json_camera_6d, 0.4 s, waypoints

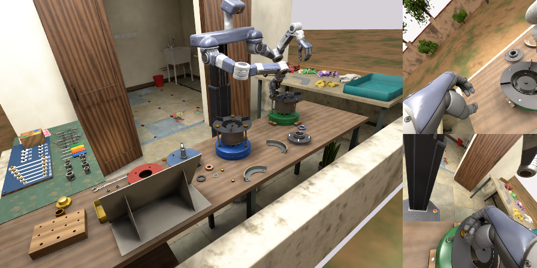R 525 -295 1652, 8 88 47, 0 -47 88, 1, tips 14 37 124, 23 55 124, 6 52 123, -10 40 64, -21 39 57. L 746 -550 1652, 9 88 47, -47 -38 80, 22, tips 15 -28 124, 24 -65 125, 6 -65 125, -10 -41 65, -22 -39 59. Base. Camera 782, -9 -88 -47
{"right": {"position": [0.525, -0.295, 1.652], "rotation": [-0.996, 0.076, 0.037, -0.003, -0.469, 0.883], "gripper": 0.001, "thumb": [0.014, 0.037, 0.124], "index": [0.023, 0.055, 0.124], "middle": [0.006, 0.052, 0.123], "ring": [-0.010, 0.040, 0.064], "little": [-0.021, 0.039, 0.057]}, "left": {"position": [0.746, -0.550, 1.652], "rotation": [-0.880, 0.286, -0.378, -0.467, -0.379, 0.799], "gripper": 0.022, "thumb": [0.015, -0.028, 0.124], "index": [0.024, -0.065, 0.125], "middle": [0.006, -0.065, 0.125], "ring": [-0.010, -0.041, 0.065], "little": [-0.022, -0.039, 0.059]}, "base": [0.000, 0.000, 0.000]}

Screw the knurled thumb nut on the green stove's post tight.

{"right": {"position": [0.525, -0.289, 1.654], "rotation": [-0.763, -0.240, 0.600, 0.640, -0.413, 0.648], "gripper": 0.000, "thumb": [0.016, 0.049, 0.120], "index": [0.023, 0.052, 0.123], "middle": [0.006, 0.051, 0.122], "ring": [-0.010, 0.040, 0.059], "little": [-0.021, 0.040, 0.054]}, "left": {"position": [0.746, -0.550, 1.652], "rotation": [-0.881, 0.286, -0.377, -0.466, -0.381, 0.798], "gripper": 0.022, "thumb": [0.015, -0.028, 0.124], "index": [0.024, -0.066, 0.125], "middle": [0.006, -0.065, 0.125], "ring": [-0.010, -0.041, 0.065], "little": [-0.021, -0.039, 0.059]}, "base": [0.000, 0.000, 0.000]}
